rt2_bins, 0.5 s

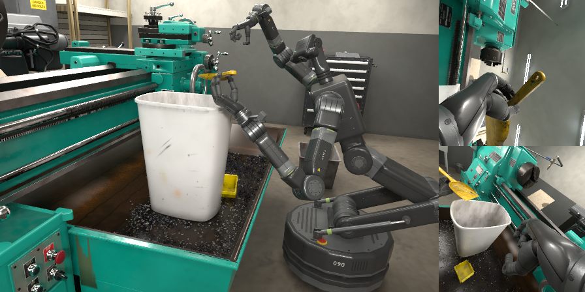R 583 -78 1106, 5 25 -97, 74 64 20, 24, tips 16 20 106, 16 74 108, 7 43 74, -10 40 66, -21 39 60. L 515 440 1005, 25 -39 89, -79 -61 -4, 18, tips 14 -29 125, 21 -62 126, 4 -62 125, -13 -59 121, -28 -58 109. Camera 205 1593 1141, 25 -91 -32, -96 -28 4

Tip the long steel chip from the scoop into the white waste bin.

0 128 128 128 128 128 128 191 128 128 128 128 128 128 128 128 128 128 128 128 128 128 128 147 115 116 198 156 139 247 128 128 128 128 128 128 128 128 128 128 128 128 128 128 128
